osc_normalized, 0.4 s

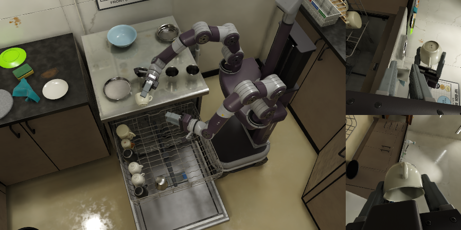R 628 -35 973, 63 77 -10, -21 29 93, 68. L 523 73 902, 69 -71 -15, 8 -12 99, 26. Base. Camera 753 857 2241, -16 -50 -85, -95 31 0

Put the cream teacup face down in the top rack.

[0.000, 0.000, 0.000, 0.000, 0.000, 0.000, -0.25, 0.052, -0.216, 0.255, -0.416, -0.095, -0.059, 0.45, 0.000, 0.000, 0.000]
